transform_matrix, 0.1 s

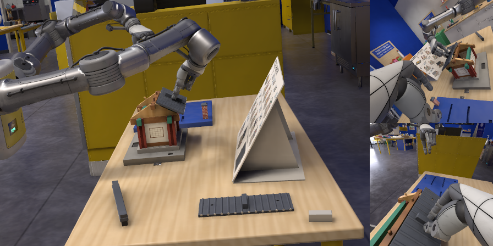R 652 30 160, -50 6 -86, 10 100 2, 0, tips 17 39 134, 17 60 136, 7 48 68, -11 47 60. L 559 380 240, 16 -22 -96, -55 79 -28, 28, tips 14 -20 134, 17 -81 135, 7 -47 80, -11 -43 71. Base. Camera 670 -1641 536, 0 96 -27, 99 -3 -11
right matrix: -0.860 0.097 -0.501 0.652 0.075 0.995 0.063 0.030 0.505 0.016 -0.863 0.160; gripper: 0.000; thumb: 0.017 0.039 0.134; index: 0.017 0.060 0.136; middle: 0.007 0.048 0.068; ring: -0.011 0.047 0.060
left matrix: -0.819 -0.550 0.163 0.559 -0.574 0.788 -0.223 0.380 -0.006 -0.276 -0.961 0.240; gripper: 0.028; thumb: 0.014 -0.020 0.134; index: 0.017 -0.081 0.135; middle: 0.007 -0.047 0.080; ring: -0.011 -0.043 0.071
base: 0.000 0.000 0.000

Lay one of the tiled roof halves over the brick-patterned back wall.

right matrix: -0.859 0.097 -0.502 0.649 0.076 0.995 0.063 0.029 0.506 0.017 -0.863 0.154; thumb: 0.019 0.068 0.121; index: 0.024 0.028 0.119; middle: 0.007 0.048 0.067; ring: -0.011 0.046 0.060
left matrix: -0.819 -0.550 0.163 0.559 -0.574 0.788 -0.222 0.380 -0.007 -0.276 -0.961 0.240; thumb: 0.013 -0.020 0.134; middle: 0.006 -0.047 0.080; ring: -0.011 -0.044 0.071
